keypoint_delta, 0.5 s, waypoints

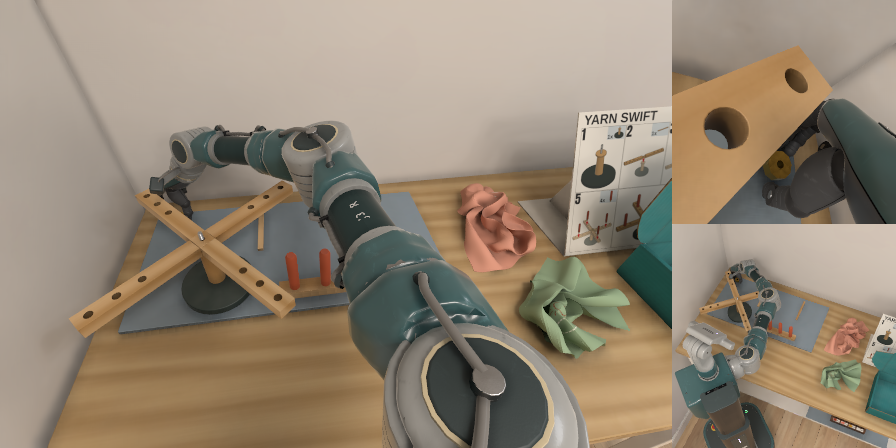R -376 525 586, -1 100 0, -95 -1 32, 36, tips 15 21 125, 24 72 126, 7 72 126, -10 41 66, -22 39 60. Base. Head -58 43. Camera 554, 0 69 73, 100 0 0

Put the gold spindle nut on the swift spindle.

R500500500474500509526500491t502517497i499488499m499488497r500500497l501500498 B500500500
